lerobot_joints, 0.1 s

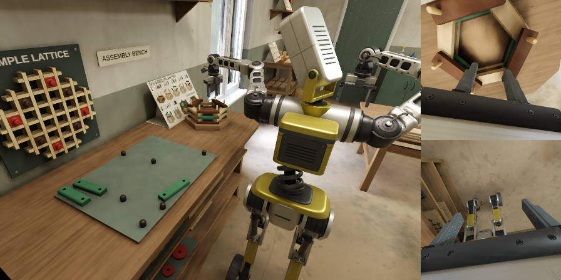R joints 129 39 -99 104 -57 98 -115, 378 -142 295, 0 0 -100, 0 -100 0, 110. L joints 106 15 91 65 74 92 -17, 393 597 191, 1 0 -100, 89 -46 1, 48. Torso joints 401. Base. Camera -818 -21 632, 77 40 -49, 47 -88 3
{"right_j1.pos": 128.7, "right_j2.pos": 38.6, "right_j3.pos": -99.4, "right_j4.pos": 104.0, "right_j5.pos": -57.2, "right_j6.pos": 97.6, "right_j7.pos": -114.8, "right_grip.pos": 100, "left_j1.pos": 106.4, "left_j2.pos": 14.8, "left_j3.pos": 91.1, "left_j4.pos": 64.7, "left_j5.pos": 73.8, "left_j6.pos": 91.9, "left_j7.pos": -17.2, "left_grip.pos": 44, "t1.pos": 401.2, "forward.pos": 0.0, "left.pos": 0.0, "turn_left.pos": 0.0}

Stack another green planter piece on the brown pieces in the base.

{"right_j1.pos": 128.7, "right_j2.pos": 38.6, "right_j3.pos": -99.4, "right_j4.pos": 104.0, "right_j5.pos": -57.2, "right_j6.pos": 97.5, "right_j7.pos": -114.9, "right_grip.pos": 100, "left_j1.pos": 107.6, "left_j2.pos": 15.0, "left_j3.pos": 89.1, "left_j4.pos": 75.8, "left_j5.pos": 72.5, "left_j6.pos": 90.4, "left_j7.pos": -25.6, "left_grip.pos": 44, "t1.pos": 401.2, "forward.pos": 0.3, "left.pos": 0.0, "turn_left.pos": 0.0}
